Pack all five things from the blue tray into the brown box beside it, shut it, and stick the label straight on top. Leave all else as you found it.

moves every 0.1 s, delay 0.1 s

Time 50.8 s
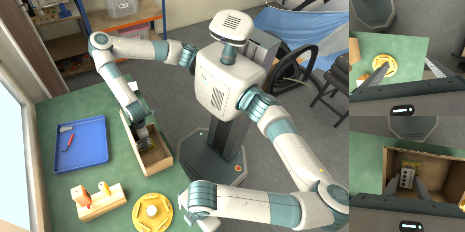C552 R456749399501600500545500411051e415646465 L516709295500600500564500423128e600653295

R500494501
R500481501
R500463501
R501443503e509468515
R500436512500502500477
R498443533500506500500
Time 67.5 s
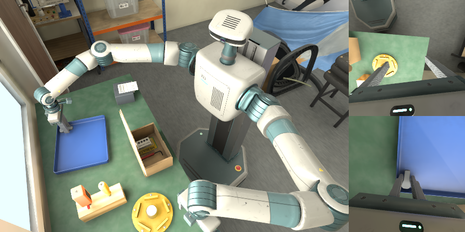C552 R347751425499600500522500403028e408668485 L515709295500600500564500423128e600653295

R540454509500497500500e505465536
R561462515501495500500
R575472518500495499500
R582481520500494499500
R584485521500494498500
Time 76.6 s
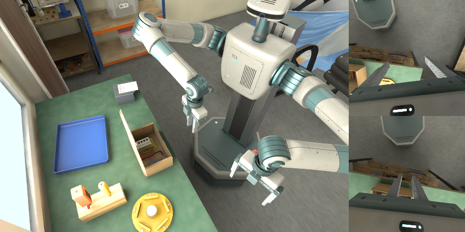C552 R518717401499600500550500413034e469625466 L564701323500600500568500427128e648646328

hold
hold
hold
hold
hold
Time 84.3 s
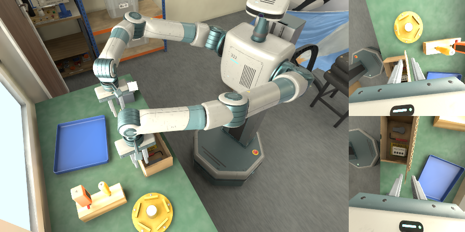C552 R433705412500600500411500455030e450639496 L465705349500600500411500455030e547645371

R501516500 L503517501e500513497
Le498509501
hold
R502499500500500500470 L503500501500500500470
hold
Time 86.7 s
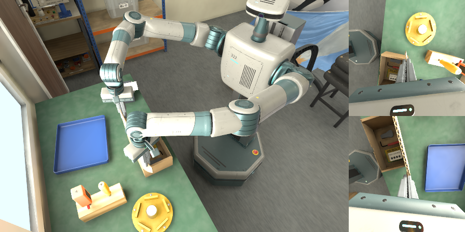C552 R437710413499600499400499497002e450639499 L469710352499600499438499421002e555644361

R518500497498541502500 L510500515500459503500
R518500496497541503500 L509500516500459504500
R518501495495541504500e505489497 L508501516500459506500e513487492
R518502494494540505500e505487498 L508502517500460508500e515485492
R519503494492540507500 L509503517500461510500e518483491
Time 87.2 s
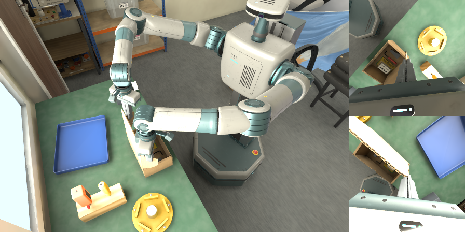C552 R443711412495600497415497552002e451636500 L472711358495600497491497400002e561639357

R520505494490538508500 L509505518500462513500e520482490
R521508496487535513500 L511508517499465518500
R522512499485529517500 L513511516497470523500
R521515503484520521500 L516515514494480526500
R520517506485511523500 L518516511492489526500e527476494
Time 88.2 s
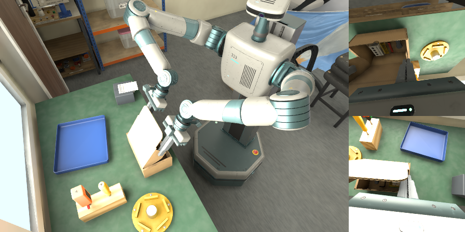C552 R457720413449582474458503591002e455627497 L481720368449582473548502412002e580623351

hold
hold
hold
L502499500500500500514
hold
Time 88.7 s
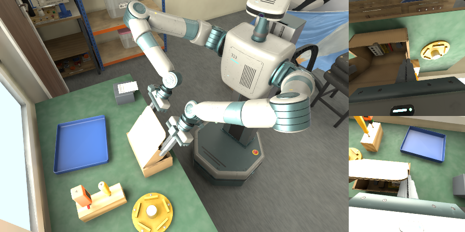C552 R458721413445579472458503591002e455628495 L481722369445579472548502412014e580624350

hold
R500499500500500501500
L501499501
L507490504
L514480507499502500524
L520469511495510501500
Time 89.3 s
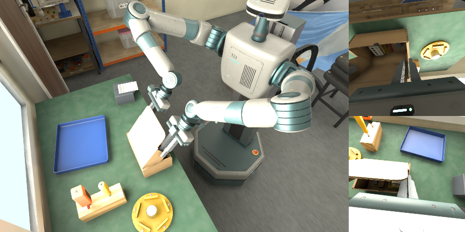C552 R458721413445579472458503591002e455628495 L482720369445579472548502412018e581623350

L523464514490520501500e531473500
L523464516485529501500e535472500
L522466516482534501500e537474499
L520468516481536501500e539486491
L520469515481536502500e540490489
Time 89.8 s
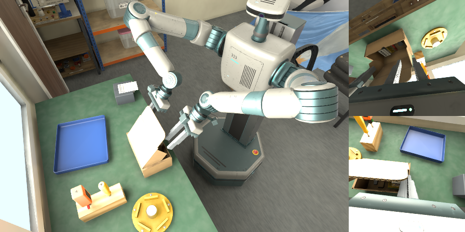C552 R458721413445579472458503591002e455628495 L491707375436574478518487403040e593613350

L517470516481536502500e538489493
L514470517481536502500e535491494
L506474520481536501500e525490499
L496477522481537501500e513490504
L486480524481537502500e501493505
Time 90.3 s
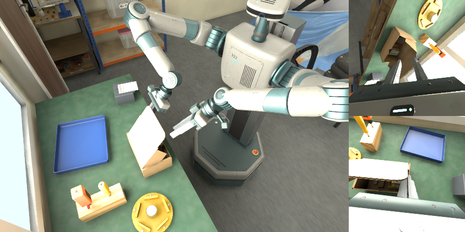C552 R458721413445579472458503591002e455628495 L495695382428569496466459415040e609608348

L480482525481537502500e493499503
L478484525482535502500e487500504
L478486524482533502500e482492513
L476494523485528502500e475496513
L471505520488522502500e467510505
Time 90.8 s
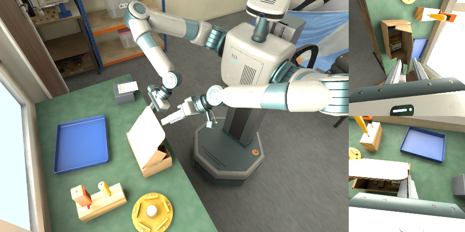C552 R458721413445579472458503591002e455628495 L487690391429569512436443449040e606606350

L469516517493514502500
L470523512
L477521508
hold
L495504502500500500460
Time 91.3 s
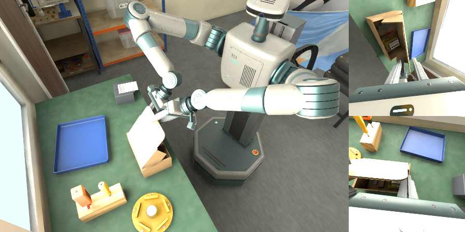C552 R458721413445579472458503591002e455628495 L476696396430569518430438464040e593611351

L500501501500500500500
hold
hold
hold
hold
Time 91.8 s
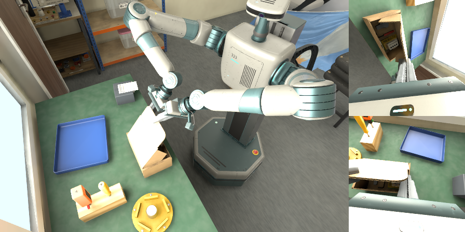C552 R458722413445579472458503591002e455628495 L475696396430569517430438465002e591612351

R501499500500500500514
hold
hold
R501499501
R505493503
R512483507
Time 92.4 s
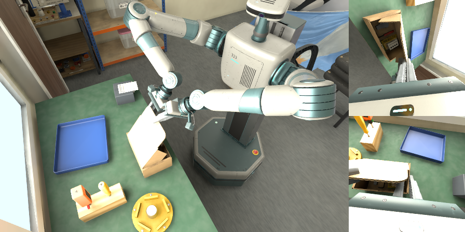C552 R458722413445579472458503591016e455628495 L475696396430569517430438465002e591612351

R512476520
R502476540e500487542
R485481551500498497540e494496572
R467485552499494492540e492508596
R457489535499490485540 L502502501499500501500
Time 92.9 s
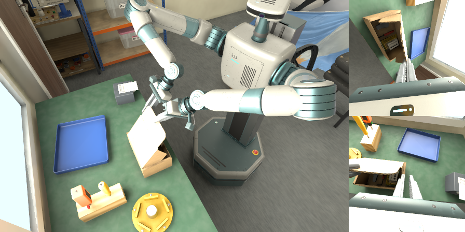C552 R457714425446579471457503590037e454625515 L475696396430569518430438465002e591612352

R453490513499485479524 L503503502497500505500
R452490492498482476500 L505505502495500509500
R453488479497480474500e490535525 L506508502493500514500e505561462
R454487472496480474540e485545502 L506509501491500519500e505580457
R465489463496479473540e482544475 L506509501489500524500
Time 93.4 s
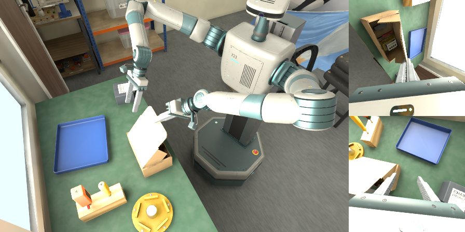C552 R439710427479591463442519579091e450636535 L477698397423563514437429469002e593627341

R480491450496478472522e483537447 L505508501487500528500
R501493436495478472500 L505508502486500531500
R518495427495480475500 L505508502486500532500
R529499423496483478500 L505508501486500533500
R534504424497485480500 L505508501486500533500e506594495
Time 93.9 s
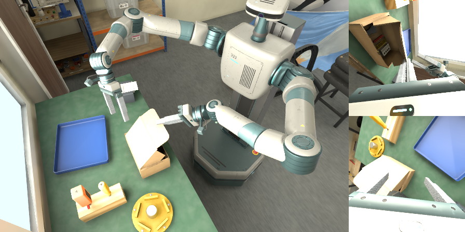C552 R434708405526588460435546560128e446649509 L478703398406532505467407484002e594664331

R537514430498489485500 L504510501485499532500
R539527437498493490500 L503510501485499532500
R537536451 L501512501486500532500
R530540466499499498500 L500512500485500532500e512578514
R523538480 L500511502486501530500e509566516
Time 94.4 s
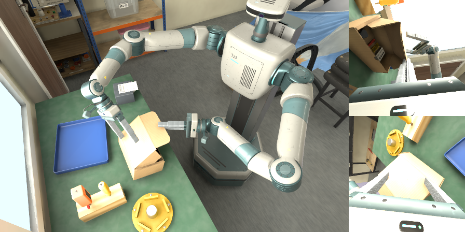C552 R448716379545582464436558551128e450659483 L478708397400491501509400504002e598698333

R515535492 L499510501488501526500e504551516
R509526499499500500500 L499510501491501519500
R505516502 L498511501495500511510
R503508502 L498513500499500503500
R503505501 L497517499502500496512
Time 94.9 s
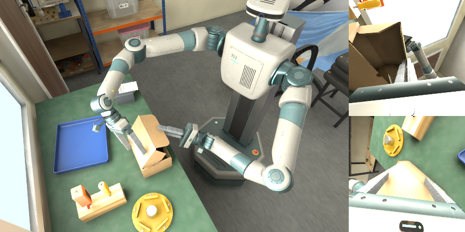C552 R453728376545581463436558550128e450665482 L477712397407465506536408518012e599712337

R502503501501500500500 L496518498505500489500
R502502501 L496518498508499483511
R503502501502500501500 L498517499511499477500e497476491
R503502501502499502500 L500516500513500472504e494462488
R503502501502499503500 L501514500514500469500e491450486
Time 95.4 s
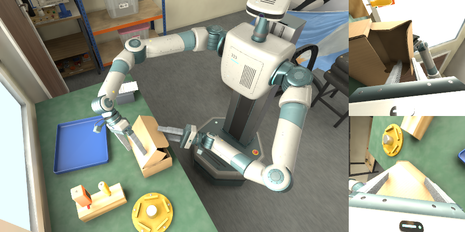C552 R454729376545582464436558551128e450665481 L476719397402481503519402509040e599707336

R503501501502499503500 L502511501515500468500e487440487
R503501501503498503500 L502510501515500468500
R504502501503498503500 L503509502515500467500
R504502501503497504500 L504508503515501467500
R504502501504497504500 L506506503515501467500
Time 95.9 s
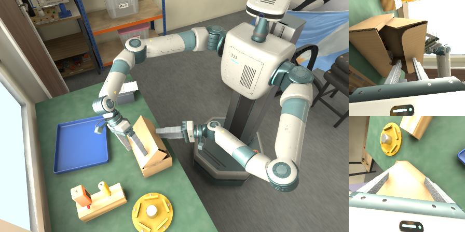C552 R454730376543584466434554551128e450664480 L476724397403523504477403487040e593683332

R504503501504497505500 L507506504514500468500
R504503501505497505500 L508505504514500469500e484418511
R505504501505497506500 L508506503513500472500e485423515
R505504501505497506500 L507506503511500476500e486434517
R505504501505497507500 L506507503509499482500e487452516
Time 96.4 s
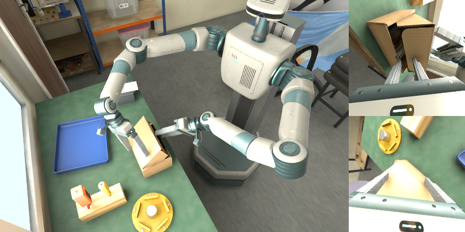C552 R455730376539588471429548550128e452661477 L478727398420558513441425470040e588653335

R505504501506497507500 L505508502506499487500e490469512
R505505501506497507500 L505510502
R505505501506497507500 L506513502502500496500
R505505501506497507500 L512509503
R505505501505498507500 L522502504500500499500
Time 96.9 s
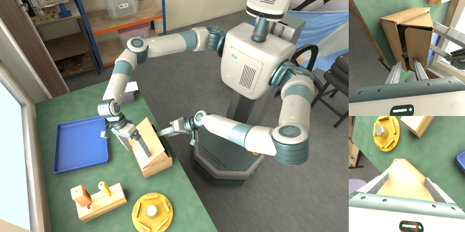C552 R456732376533592478423540550128e454659473 L480731399429568517431436465040e586648337

R505506501505497508500 L529493503
R505508502507496510500 L531487502
R505509503508495512500 L528486502
R505509502508494513500e513488480 L523488502
R504508502507495513500e513487479 L517491501
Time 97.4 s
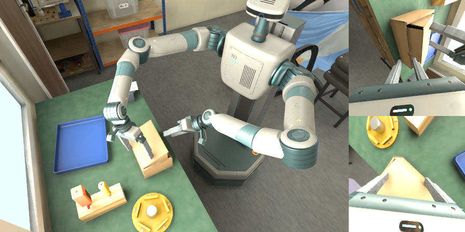C552 R457734376524596485417529548128e456656469 L490729400429568517431437465040e592647334

R503507502506496511500 L511493501
R503506502505497510500 L508495502
R501504502505498509500 L505497501
R502504502504498507500 L504498501
hold
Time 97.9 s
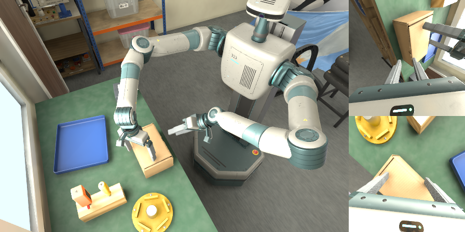C552 R458736376510599494411511545128e461651463 L494726401429568517431437465040e596645333

R501502502
hold
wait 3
L499499501
hold
hold
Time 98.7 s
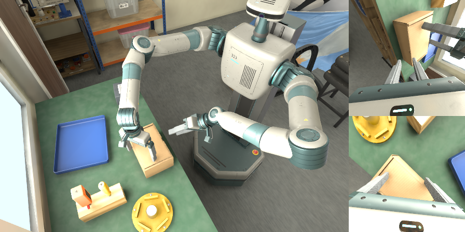C552 R458736376508600495411510545128e461650463 L495726401429568517431437465040e596645333

hold
R501500502 L500499501
R499487503
R497471505502500502460
R491450511501502502460
R485437521501506502460 L502496501500500500490
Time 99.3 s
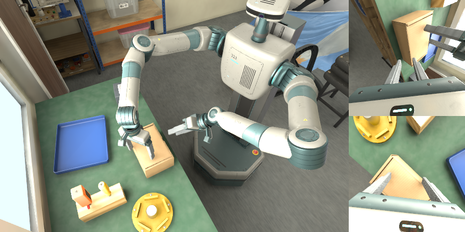C552 R458732377507600496411508545095e461649463 L494726400429568517431437465040e596645334

R477445540501513502460 L504484499
R470460557502521502460 L505472500500501501500
R466477571503526502460 L496470518499502504500e496484506
R464486576503528502500 L485476540498504508500e473501511
R464491578503528502463e486484563 L474488561497505511500e447522517
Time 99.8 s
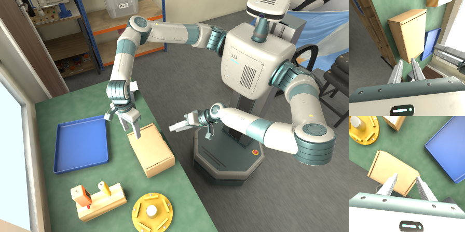C552 R447714395503600497423505564052e457636479 L495719403428567518432435466030e598640334

R465493576503528502500 L467497571496505513500e434536522
R471494566503524502500 L465503576497505514500e428545529
R478495553502519501500 L464505577497506514500e428548537
R487496533502512501500 L464506578497506515500e431547541
L465506577497506515500e435546547
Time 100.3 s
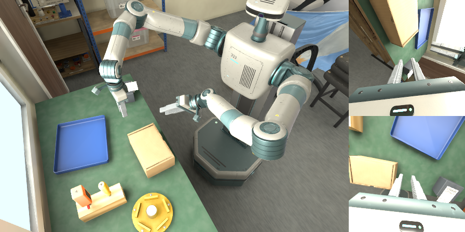C552 R433712423500600499450501587030e452630506 L479719433418554520443422476030e567655347

L466506577497506515500e440545552
L466506577497506514500e445541556
L466507577497506514500e450540558
Re500501496 L466506578497506514500e455538561
L466507577497506514500e461538562
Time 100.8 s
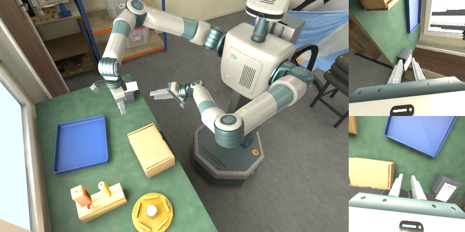C552 R432712424500600500452500588030e452630506 L463722464411538525457411484030e544671369

R502499500 L468506574497506513500e467534561
L473506563497505512500e474527555
L479504549498504509500e482520543
L487502530498502506500
L494501515499501503500
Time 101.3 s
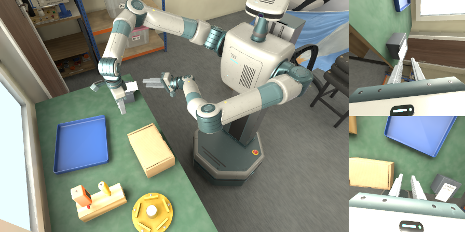C552 R432712424500600500452500588030e452630506 L452724488408526530470405490030e533681390

hold
hold
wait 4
L502499499
R501498501 L502498498
hold
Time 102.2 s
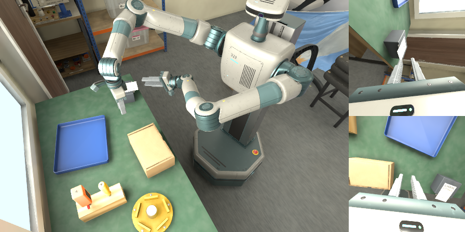C552 R432712424500600500452500588030e452630506 L451724490408525530471405490030e533681391

hold
R501499500
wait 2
L493509503500501500500
L483519506500502500500
L474527509500503500500
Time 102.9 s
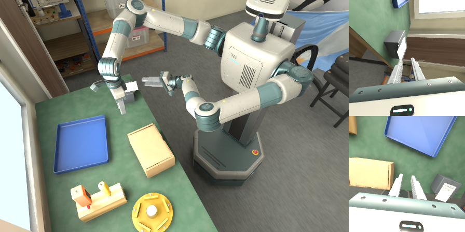C552 R432712424500600500452500588030e452630506 L451725489408525530471405490030e533682391

L469528510500503500500e500530513
L469523511e501533514
L472516511500502500500
L481508507
hold
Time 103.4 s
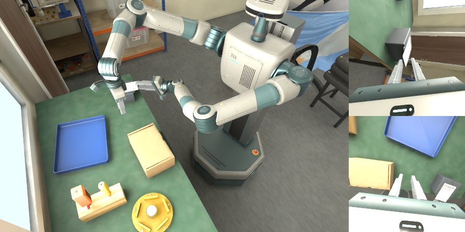C552 R432712424500600500452500588030e452630506 L439735493409526533470405491030e532692396

hold
L501499500500500501470
hold
hold
hold
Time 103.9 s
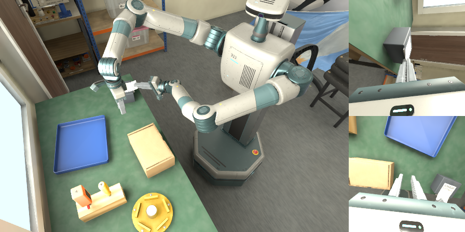C552 R432712424500600500452500588030e452630506 L436735494409524534471405492000e532694398

hold
hold
L505492501
L509481502
L517465504
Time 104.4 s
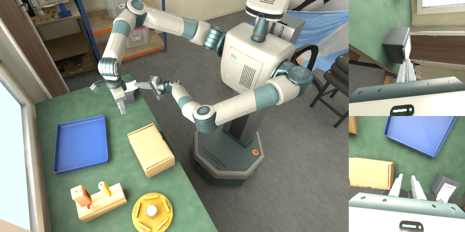C552 R432712424500600500452500588030e452630506 L436735494409524533471405492000e532694398

L524453504e497464491
L529448497500499499500e499459486
L531450485e504460476
L529462462500497500500e512470462
L525476440500496500500e522481446
